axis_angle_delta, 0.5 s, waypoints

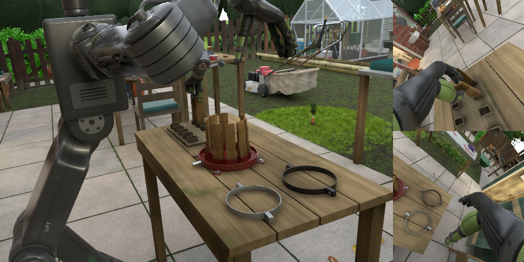R 378 -331 1186, 0 0 -100, 100 0 0, 96, tips 15 -12 123, 21 106 124, 4 106 125, -13 107 122, -28 104 102. L 529 452 908, 0 5 -100, 1 -100 -5, 23, tips 15 -28 125, 24 -66 126, 6 -66 126, -10 -40 66, -21 -39 59. Base. Camera -54 -1004 1286, 34 88 -32, 92 -38 -8

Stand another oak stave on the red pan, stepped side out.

right position: 0.0 0.0 0.0; rotation: -0.45 -0.86 0.25 0.1
left position: 0.1 -0.3 0.0; rotation: 0.18 -0.24 -0.95 0.6; gripper: 2.3; thumb: 0.0 0.0 0.0; middle: 0.0 0.0 0.0; ring: 0.0 0.0 0.0; little: 0.0 0.0 0.1
base: 0.0 -0.1 0.0
